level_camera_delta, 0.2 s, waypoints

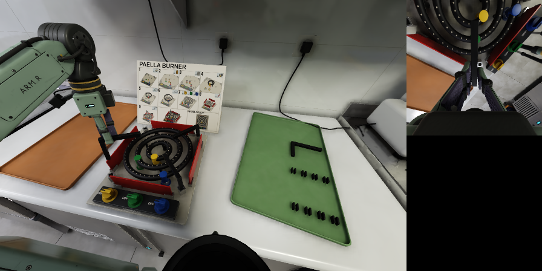R -290 317 335, -3 99 -12, 39 -10 -92, 11. Base. Head 11 43. Camera 488, 0 68 73, 100 0 0

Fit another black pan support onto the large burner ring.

R496515479497481500489 B500500500 E499500
